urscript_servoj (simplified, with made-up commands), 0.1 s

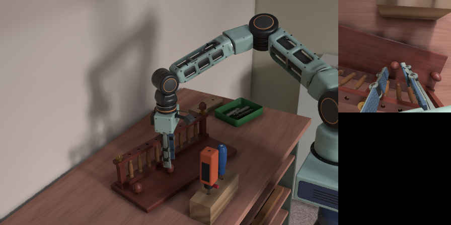R joints 34 70 73 98 -72 72 -139, 535 103 86, 0 0 -100, -29 96 0, 40. Torso joints 428. Base. Camera -139 1143 938, 47 -74 -48, -85 -52 -4
servoj([0.5941, 1.2229, 1.2785, 1.7152, -1.2502, 1.2505, -2.4206])
rq_move(181)
set_torso([0.428])
set_base([0.000, 0.000, 0.0000])

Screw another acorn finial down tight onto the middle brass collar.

servoj([0.5792, 1.2493, 1.2386, 1.7114, -1.2795, 1.2150, -2.4116])
